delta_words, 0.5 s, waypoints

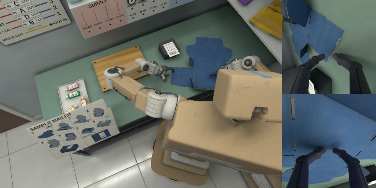R 462 1151 602, -23 93 27, -97 -19 -16, 18, tips 0 -17 145, 0 18 147. L 153 1134 612, 59 77 25, -71 64 -29, 21, tips 0 19 146, 0 -18 147. Base. Camera 1173, -4 93 38, 100 4 0

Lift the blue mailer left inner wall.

R down 10 near 3 ccw 1 open 14t500487504i500500500 L right 17 down 15 away 5 tipaway 0 close 1i500500500 B500500500
